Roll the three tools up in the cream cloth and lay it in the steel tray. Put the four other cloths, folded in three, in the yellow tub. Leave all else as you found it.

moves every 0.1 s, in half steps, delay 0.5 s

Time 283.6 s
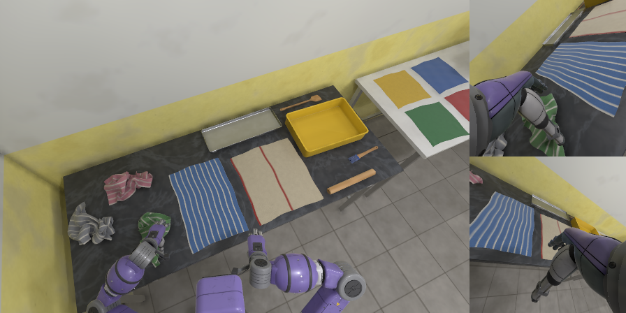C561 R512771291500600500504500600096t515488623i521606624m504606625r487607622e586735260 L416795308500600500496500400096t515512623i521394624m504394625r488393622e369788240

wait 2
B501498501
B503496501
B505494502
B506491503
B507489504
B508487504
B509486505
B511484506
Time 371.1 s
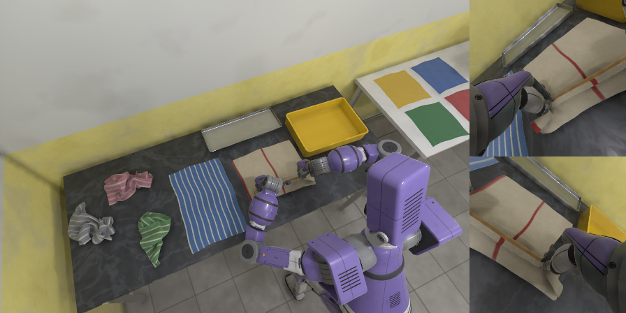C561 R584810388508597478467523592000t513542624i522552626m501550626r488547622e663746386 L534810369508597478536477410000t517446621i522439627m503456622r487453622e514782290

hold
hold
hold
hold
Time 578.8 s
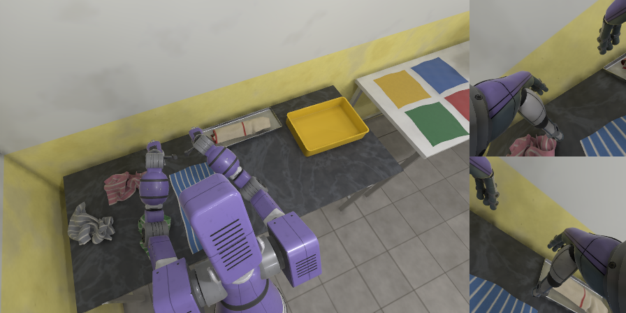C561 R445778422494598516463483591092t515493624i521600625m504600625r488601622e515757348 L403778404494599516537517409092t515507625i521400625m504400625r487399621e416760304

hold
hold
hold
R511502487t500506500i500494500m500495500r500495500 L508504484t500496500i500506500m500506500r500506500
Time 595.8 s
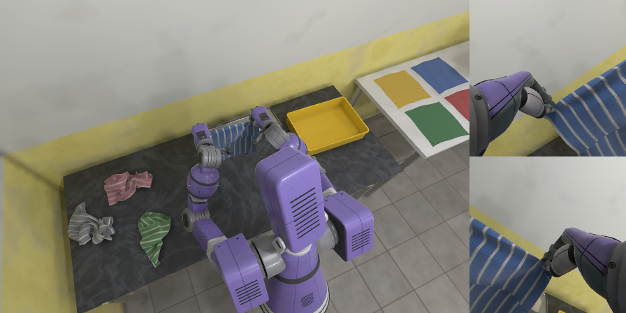C561 R519729422484587547471451582000t515542623i522552626m504551625r487547621e584756373 L465729403483587547529550418000t516458624i523446627m507449625r487453622e459760321

B499461500
B500459500
B500459500
B500459500
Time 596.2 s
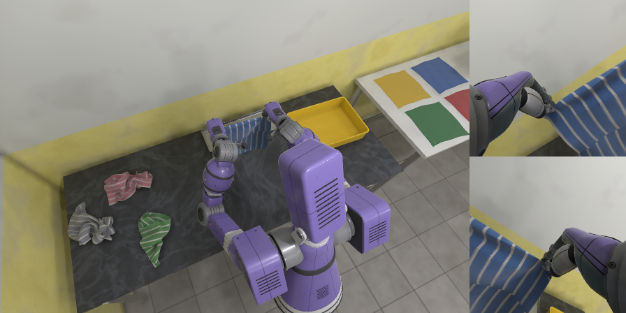C561 R534729428484587547471451582000t515542623i522552626m504551625r487547621e599756379 L479729409483587547529550418000t516458624i523446627m507449625r487453622e474760327

B500459500
R500500500 L499498497 B500458500
B500458500
B500458501
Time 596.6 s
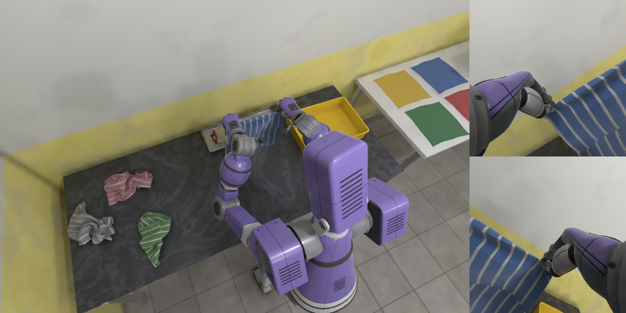C561 R550729434484587547471451582000t515542623i522552626m504551625r487547621e615756385 L496729415483587547529550418000t516458624i523446627m507449625r487453622e490760333

B500458501
B500459500
B500459500
B500459500
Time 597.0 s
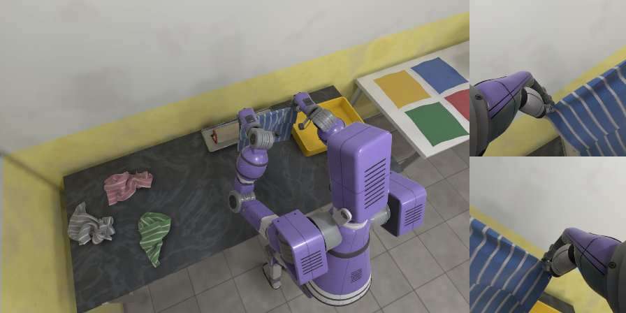C561 R567729441484587547471451582000t515542623i522552626m504551625r487547621e631756392 L512729422483587547529550418000t516458624i523446627m507449625r487453622e507760340

B500460500
B500460500
B500460500
B500460500
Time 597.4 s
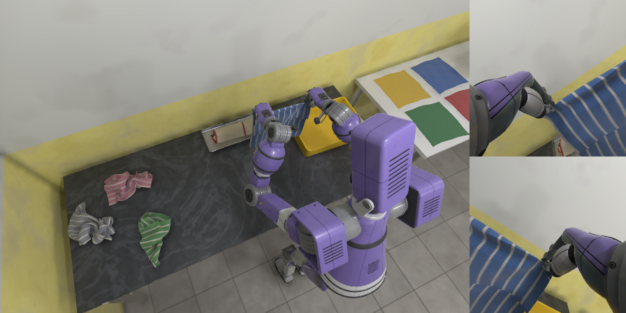C561 R583729448484587547471451582000t515542623i522552626m504551625r487547621e648756399 L529729428483587547529550418000t516458624i523446627m507449625r487453622e524760346

B500461500
B500462500
B500463500
B500464500
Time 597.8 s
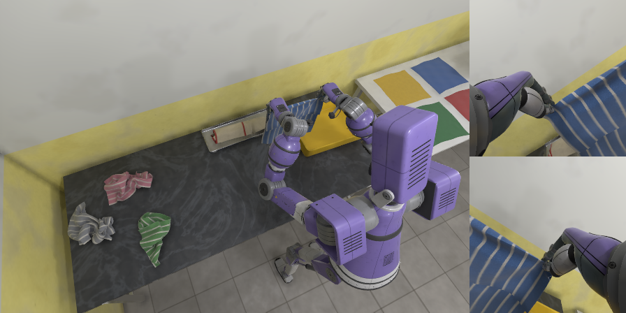C561 R599729455484587547471451582000t515542623i522552626m504551625r487547621e664756406 L545729435483587547529550418000t516458624i523446627m507449625r487453622e540760353

B500464500
B500464500
B500466500
B500467500
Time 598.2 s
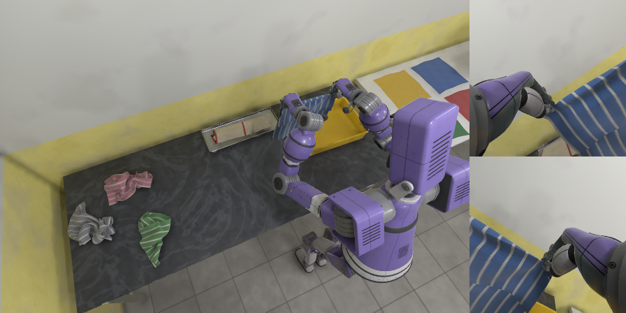C561 R615729461484587547471451582000t515542623i522552626m504551625r487547621e679756412 L560729441483587547529550418000t516458624i523446627m507449625r487453622e555760359

B500468501
B500470501
B499471500
B499472500
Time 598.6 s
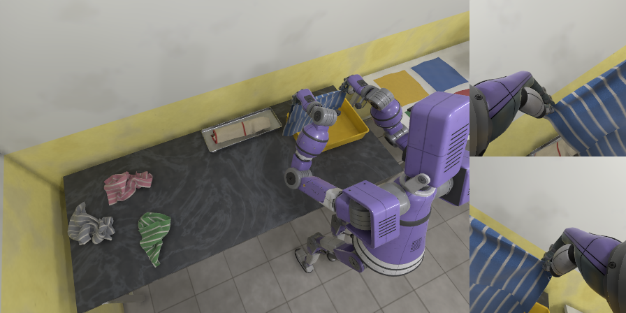C561 R629729467484587547471451582000t515542623i522552626m504551625r487547621e693756418 L574729447483587547529550418000t516458624i523446627m507449625r487453622e569760365

B500473500
B500474500
B500476500
B500478500
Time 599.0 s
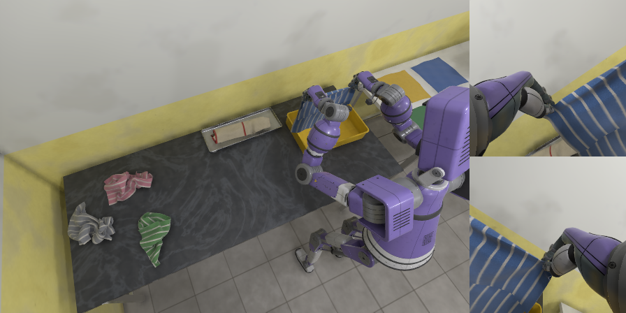C561 R641729472484587547471451582000t515542623i522552626m504551625r487547621e705756422 L586729452483587547529549418000t516458624i523446627m507449625r487453622e581760370

B500480500
B500481500
B500482500
B500483500
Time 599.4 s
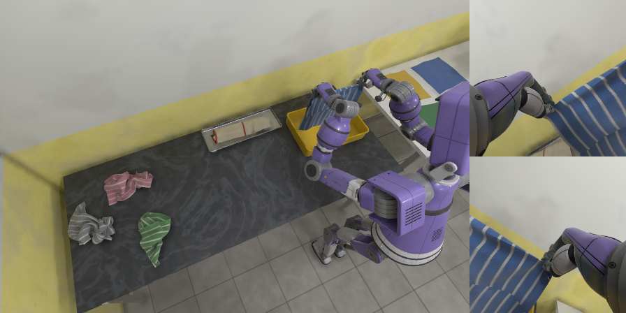C561 R651729476484587547471451582000t515542623i522552626m504551625r487547621e716756427 L597729456483587547529549418000t516458624i523446627m507449625r487453622e591760374

B500485500
B500487500
B500489500
B500491500
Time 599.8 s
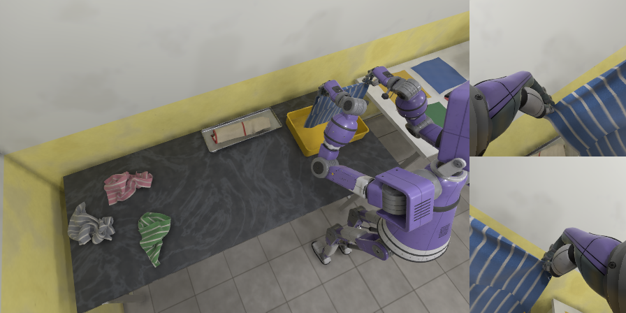C561 R659729479484587547471451582000t515542623i522552626m504551625r487547621e723756430 L604729459483587547529550418000t516458624i523446627m507449625r487453622e599760377

B500493500
B500495500
B500496500
hold
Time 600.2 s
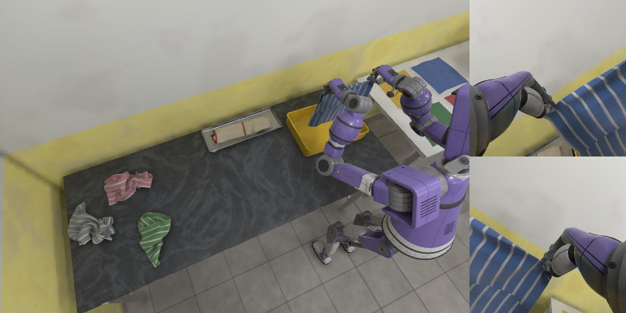C561 R664729481484587547471451582000t515542623i522552626m504551625r487547621e729756432 L609729461483587547529550418000t516458624i523446627m507449625r487453622e604760379

hold
hold
hold
R500500500 L500500500
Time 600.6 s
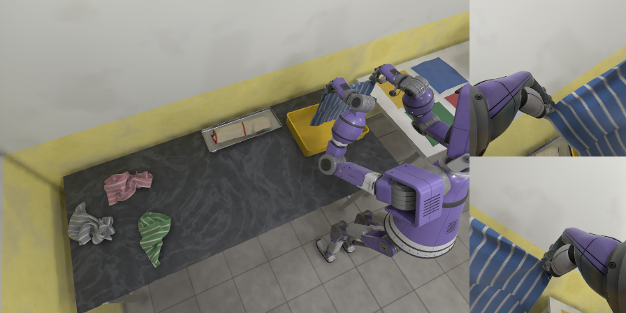C561 R666729482484587547471451582000t515542623i522552626m504551625r487547621e731756433 L612729462483587547529550418000t516458624i523446627m507449625r487453622e607760380

hold
hold
hold
hold
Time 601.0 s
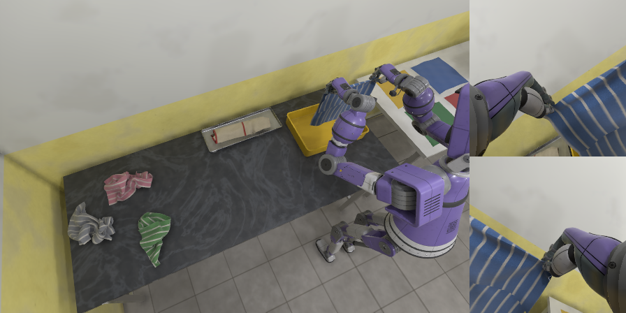C561 R666729482484587547471451582000t515542623i522552626m504551625r487547621e731756433 L612729462483587547529550418000t516458624i523446627m507449625r487453622e607760380

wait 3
R495502509 L495502509
R489502519 L489502519
R482506532498500499500 L480506531498500499500
R478510539 L477510541
R476514544498500499500 L475514546496500499500
R475518546498500499500 L475518546
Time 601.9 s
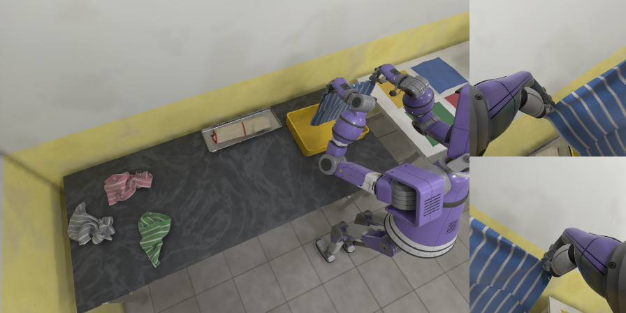C561 R666729482484587547471451582000t515542623i522552626m504551625r487547621e731756433 L612729463483587547529550418000t516458624i523446627m507449625r487453622e607760380

R475524546496500499500 L475524546498500499500
R477528547 L475530546498500499500
R480530544498500499500 L478532545497500497500
R483534543496500499500 L483534543
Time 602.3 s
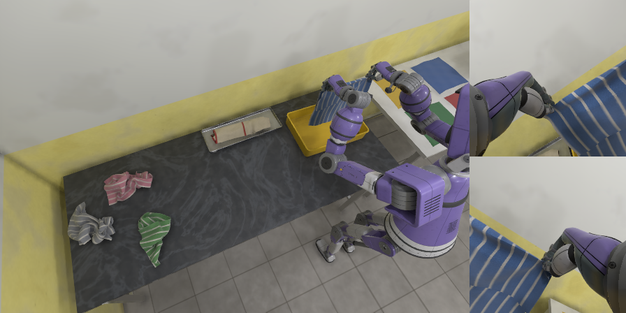C561 R662731489484588545471452583000t515542623i522552626m504551625r487547621e728754434 L608731470484588545529548417000t516458624i523446627m507449625r487453622e607757383

R483540541496500499500 L485540541496500499500
R487546538496500499500 L487544538e499492504
R489548530496500499500 L489548530496500499500e496496499
R493552521496500499500 L491552520494500498500
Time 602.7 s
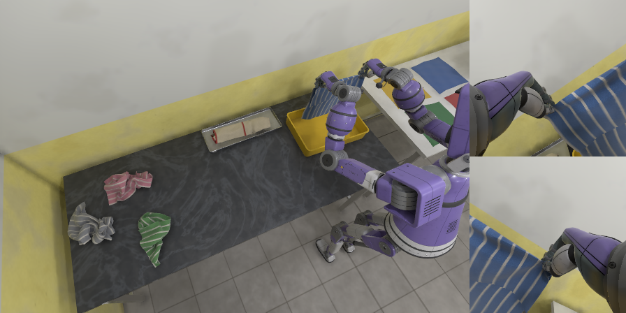C561 R657736499485589543470454584000t515542623i522552626m504551625r487547621e724753434 L603736480485589543530546416000t516458624i523446627m507449625r487453622e608755385

R498554506494500498500 L498554506494500498500
R505554491492500497500 L503554491492500497500
R512542472492500497500 L510544472492500497500
R515532459492500497500 L515530459492500497500
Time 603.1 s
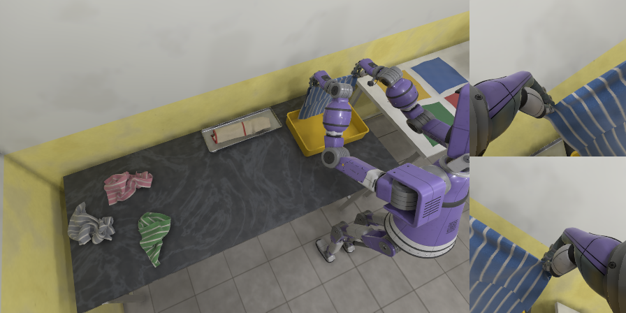C561 R654745507486591540470458585000t515542623i522552626m504551625r487547621e722753433 L600745488486590540530543415000t516458624i523446627m507449625r487453622e609754386

R517528453492500497500e525526490 L517528453492500497500
R518530455492500497500 L516530455492500497500
R517534459492500497500 L515536459492500497500
R514536460492500497500 L514536460494500498500
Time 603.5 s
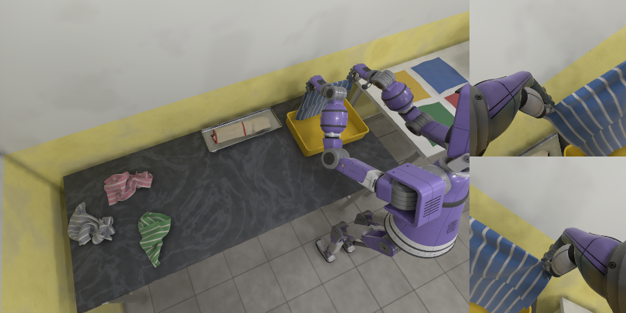C561 R654756507488593536469462587000t515542623i522552626m504551625r487547621e723758431 L600756488488593535531537413000t516458624i523446627m507449625r487453622e609758383

R514540460492500497500 L514540460494500498500
R513542462494500498500 L513540462492500497500
R513542462494500498500 L513542462492502497500
R513540462492500497500 L513542462492502497500
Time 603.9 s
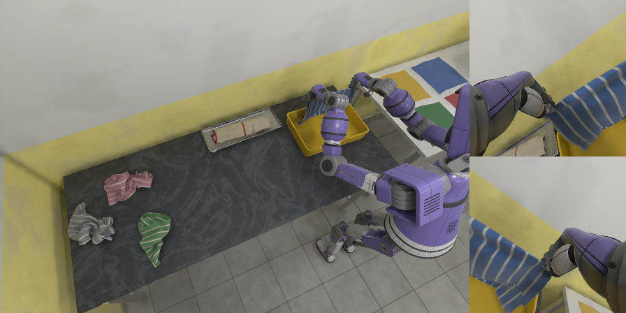C561 R658763497489594531468467589000t515542623i522552626m504551625r487547621e728764428 L603763478489595531532532411000t516458624i523446627m507449625r487453622e609765377

R516540461492500497500 L513540462492500497500
R515540463492500497500 L513538462492500497500
R513540462493500495500 L514540460492500497500
R513540462491500495500 L514540460492500497500
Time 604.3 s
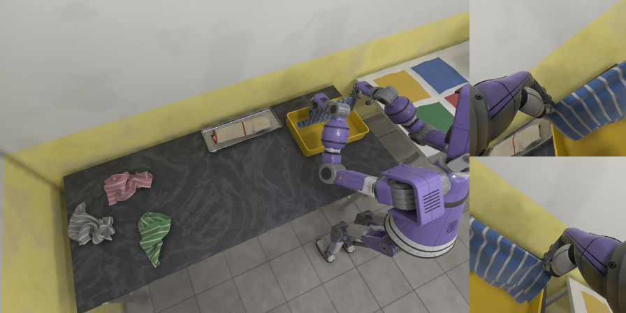C561 R661772489490596527468471590000t515542623i522552626m504551625r487547621e733770423 L606771470491596527532528410000t516458624i523446627m507449626r487453622e609771370

R514540460491500497500 L513540462492500497500
R513538462492500497500 L513540464492500497500
R514536467492500497500e521512482 L512538466492500497500
R513532471494500498500 L511532470492500497500
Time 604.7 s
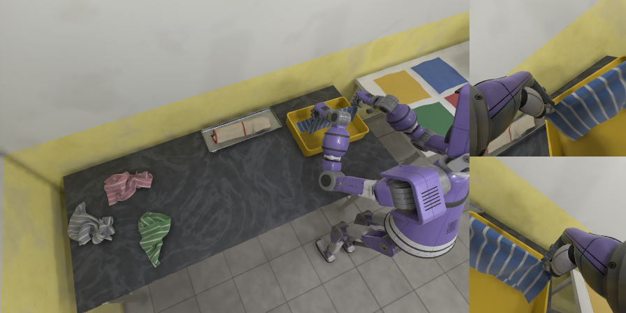C561 R664780480492597522468477592000t515542623i522552626m504551625r487547621e737775418 L609780461492597522532523408000t516458624i523446627m507449626r487453622e609777363

R508524477494500498500 L508524477494500498500
R505518485 L506518483496500499500
R503508492
hold
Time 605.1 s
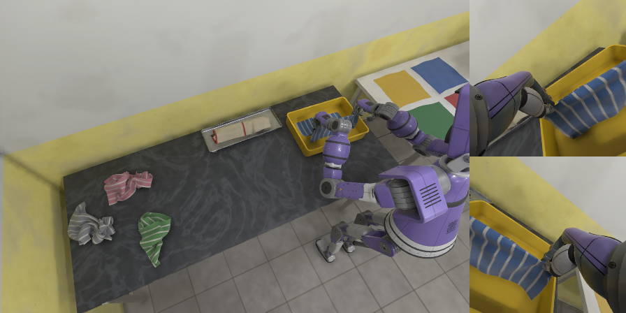C561 R666789472494598516467483593000t515542623i522552626m504551625r487547621e741779413 L612789453494598517532518407000t517458624i523446627m507449626r487453622e610781356

hold
hold
hold
hold
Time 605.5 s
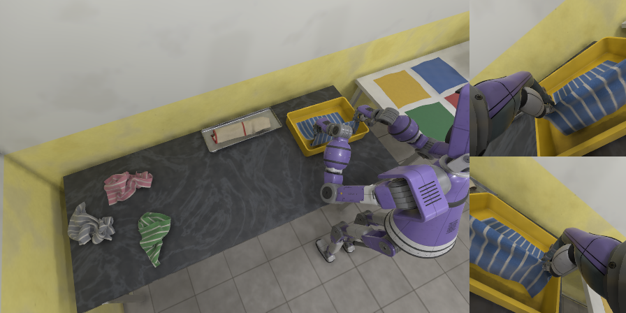C561 R668793467495599513467486593000t515543623i522552626m504551625r487547621e742780411 L614793448495599513533514407000t517458624i523446627m507449626r487453622e610782353

hold
hold
hold
hold
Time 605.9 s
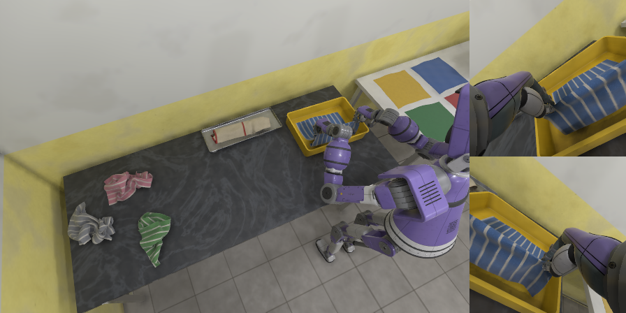C561 R668794467495599513467486593000t515543623i522552626m504551625r487547621e742780411 L614793448495599513533514407000t517458624i523446627m507449626r487453622e610782353

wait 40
R497496509 L497498508
R495492520 L493494519
R490490533502502501500 L489492532502500501500
R488496540 L486496540504500501500
R486504546504500501500 L484504545
R486514546504500501500 L483514547504500501500e498486525
R486522546504502501500 L483522547e500490523
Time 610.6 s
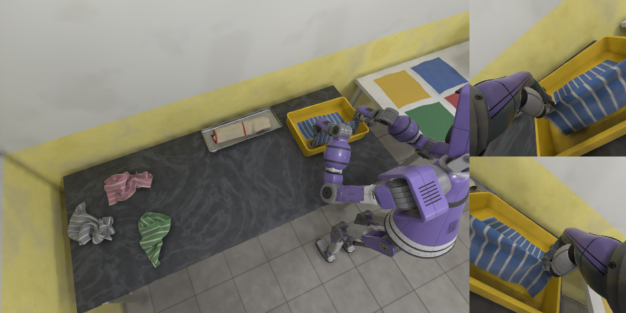C561 R668793469495599513467486593000t515543623i522552626m504551625r487547621e741779412 L613793450495599513533514407000t517458624i523446627m507449626r487453622e610781354

R487530542504502501500 L485528543504500501500e505494521
R488534540506500502500 L487532542506502502500
R488532538506500502500 L485532541
R489538536 L486538540504502501500
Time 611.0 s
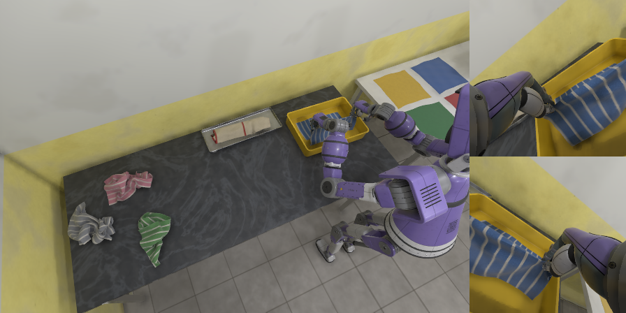C561 R665793479495599515468484593000t515543623i522552626m504551625r487547621e738777415 L610794459495599515533516407000t517458624i523446627m507449626r487453622e611779361

R489540536504502501500 L487540538504500501500
R490542535 L488542534504500501500
R490544533504502501500 L488542534506502502500
R489542530506500502500 L488540534
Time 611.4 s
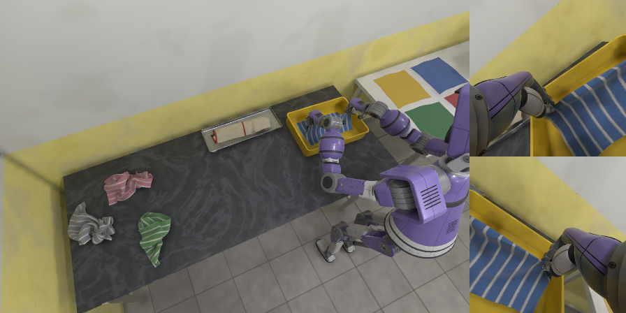C561 R662800487494598518469481593000t515543623i522552626m504551625r487547621e734777416 L607800469494598518532519407000t517458624i523446627m507449626r487453622e612777365

R489542532506500500500 L488544534506500502500
R490544533506502502500 L487544536506500502500
R491542531506502502500 L489542532506502502500
R493540525 L490538528
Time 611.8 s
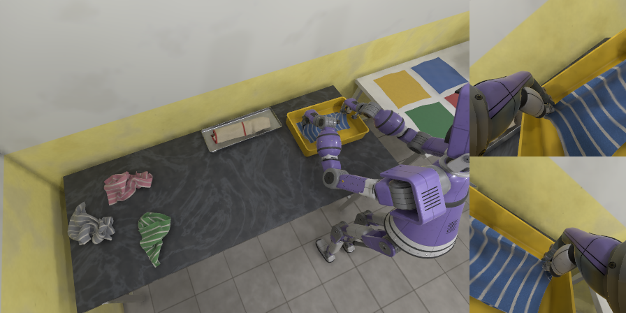C561 R660809495493598520470479593000t515543623i522552626m504551625r487547621e730776417 L605809477494598520531521407000t517458624i523446627m507449626r487453622e615775370

R493536521 L492538523
R495530515 L494528517
R497522509 L497520509
R498510506 L497512503
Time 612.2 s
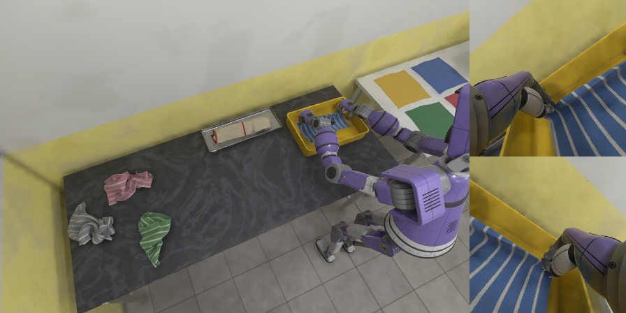C561 R657817502493597523471475592000t515543623i522552626m504551625r487547621e725774418 L602817484493597523530524408000t517458624i523446627m507449626r487453622e618772376

hold
hold
hold
R502500501502500501500t505527486i496477489m500492496r500502501 L500500500502500501500t503468483i496523489m498510494r500499500
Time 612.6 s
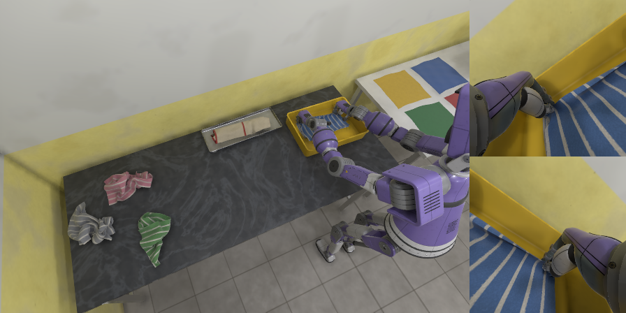C561 R656824506493597524471475592000t515543623i522552626m504551625r487547621e720772419 L601824488493597524529525408000t517458624i523446627m507449626r487453622e620769381

R502498501504500501500t502512494i498491495m500501498r500509501 L498496499504500501500t501486493i498508496m497501497r500491501
Rt501492501i499509500m500511500r500513501 L497494501t499507499i498494498m497490499r499485500
R500496500502500501500t500484502i499514500m501513500r500514500 L499496502503500503500t498515501i499487500m498488500r500484500
R500496500502500501500t500481503i499514499m501513501r501508499 L499496502t499518501i499488499m499486501
Rt500489502i499507499m500507501r500507499 Lt499512501i500492500m500492501r501494500
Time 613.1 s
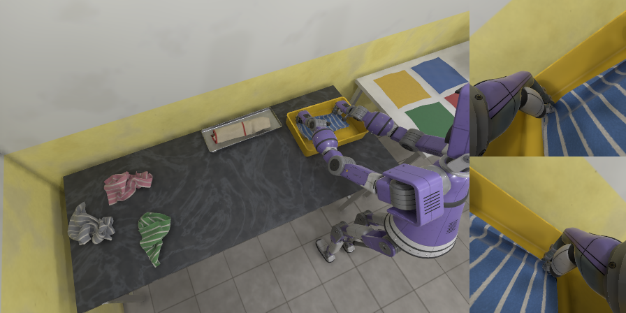C561 R656824506492597525471474592000t515543623i522552626m504551625r487548621e720772419 L601824488492597525529526408000t517458624i523446627m507449626r487452622e620769381

Rt500496500i500501499m500502500 Lt500504500i500499499m500497500
Lt500499500i500501500
Rt500499500i500499500m500499500
Lt500499500
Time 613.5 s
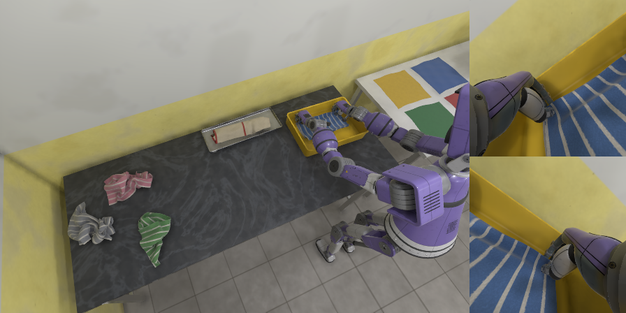C561 R656823506492596527471472592020t515530624i521566626m504565625r487562622e720773418 L600823488491596527529528408019t515470624i521435626m504436625r487436622e620769380

Rt500503500i500499500r500496500
Rt501508498i500497499m500499499
Rt501509498i500496499m500498499r500496500
Rt500505499m500499500
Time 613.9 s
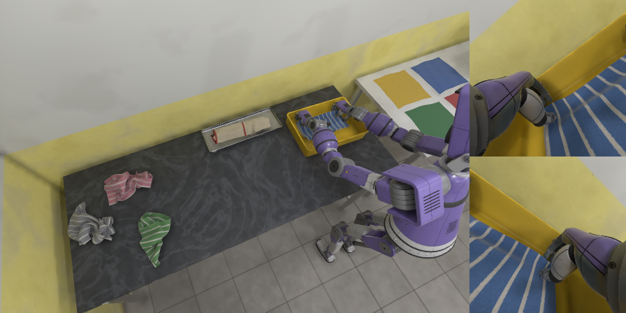C561 R656823506492596527471472592024t515527624i521567625m504566625r487567621e720773418 L600823488491596527529528409024t515473624i521434625m504433625r488433622e620769380

Rt499494502i500502501m500501501r500504500
Rt499492502
Lm500501500
Ri500501500
Lt500501500i500499500m500499500r500499500
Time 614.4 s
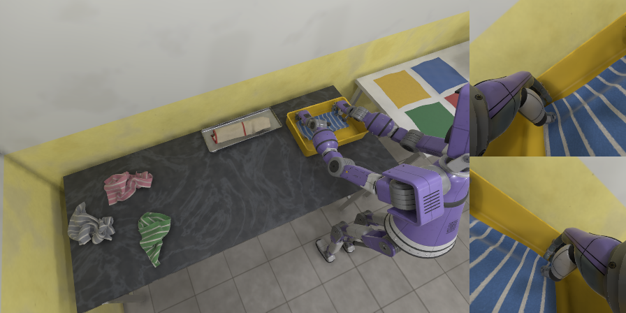C561 R656823506492596527471472592014t516535622i521563624m504565624r487562621e720773418 L600823488491596527529528409024t515473624i521434625m504433625r488433622e620769380

R500492500t501495500i500503500m500503500r500503500 L501492498t500503500i500497500m500497500r500497500
R500476500t501494500 L501476498
R503456499t500496500e517494511 L501458498499500497500
R503442499t500499500i500501500 L503442497m500499500
R502430494t500501500 L505430493
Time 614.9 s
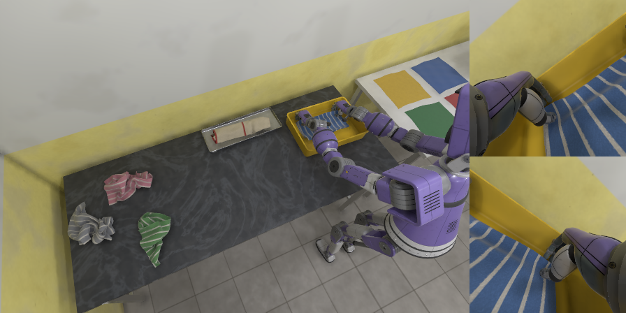C561 R656823506492596527471472592022t515529624i521566625m504566625r487567621e720773418 L600823488491596527529528409024t515473624i521433625m504434625r488433622e620769380

R502426488498498499500 L503428486498498499500
R505424480498496499500 L506424479498496499500e472500484
R507426475 L508426471e469500478
R511430468498498499500 L512430462498498499500e475504476
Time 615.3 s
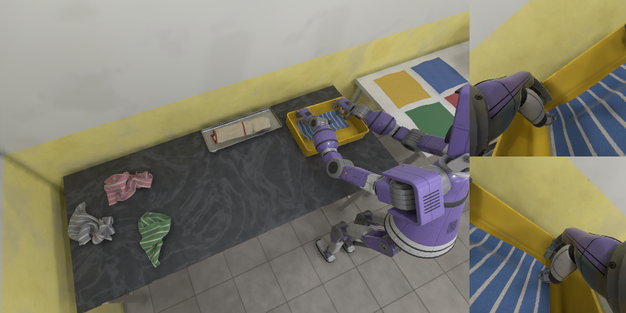C561 R656815506492596527471472591030t515523624i521569625m504569625r487569621e723772420 L601814488492596527529528408030t515476624i521431625m504431625r488430622e618770379

R511432464498498499500 L514432456498498499500e481506476
R512440462498496499500 L514440454498496499500e483506477
R511450464 L513450458
R511462470498498499500 L511462464
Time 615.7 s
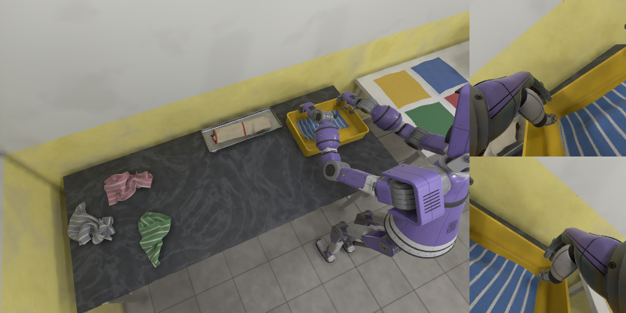C561 R657799502491596526469472591030t515524624i521569625m504569625r487570621e728772421 L602799484491596526531527409030t515476624i521431625m504431625r488430622e613770375

R508474477 L508474473
R505486487 L504486484
R502494494
hold
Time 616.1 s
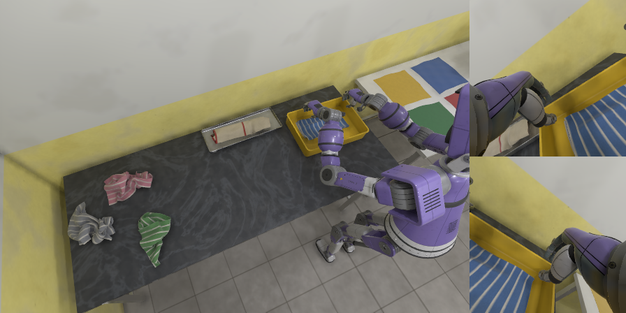C561 R660786494491596525467473591030t515524624i521569625m504569625r487570621e732771421 L605786474491596525533527409030t515476624i521431625m504431625r488430622e609772370

L500500500
hold
hold
B500501500
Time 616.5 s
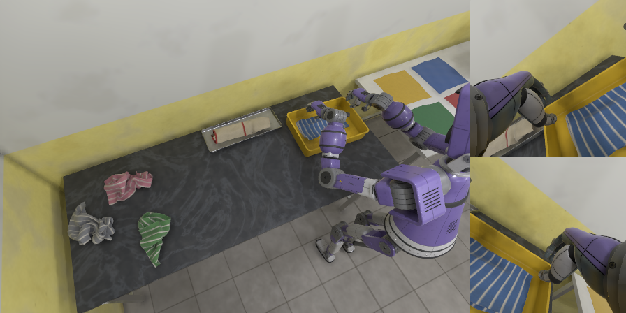C561 R661782490491596525467474591030t515524624i521569625m504569625r487570621e734772421 L606782470491596525533526409030t515476624i521431625m504431625r488430622e608772368

B500503500
B499504500
B499506500
B499507500
B499508500
B499510500
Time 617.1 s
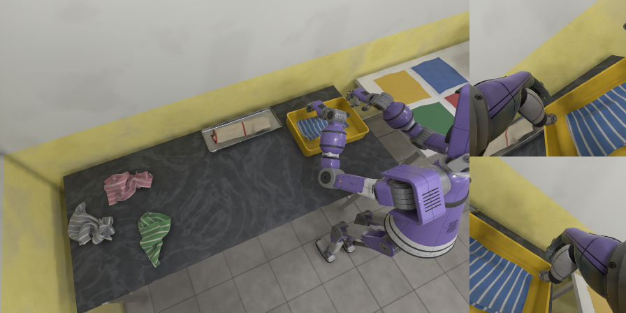C561 R661782490491597525467474591030t515524624i521569625m504569625r487570621e733772421 L606782470491597525533526409030t515476624i521431625m504431625r488430622e607772368

B499511500
B499512500
B498514500
B498515500
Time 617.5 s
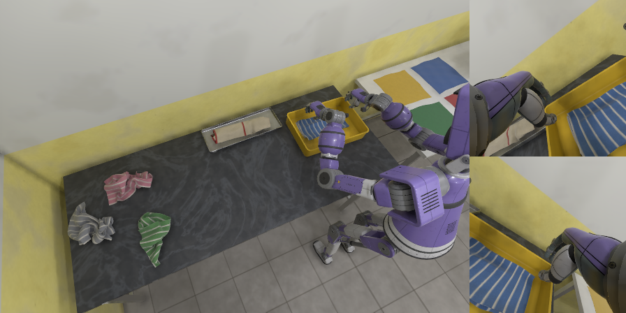C561 R658782489491596525467474591030t515524624i521569625m504569625r487570621e731772420 L604782469491597525533526409030t515476624i521431625m504431625r488430622e605772366

B498516500
B498517500
B498519500
B498521500
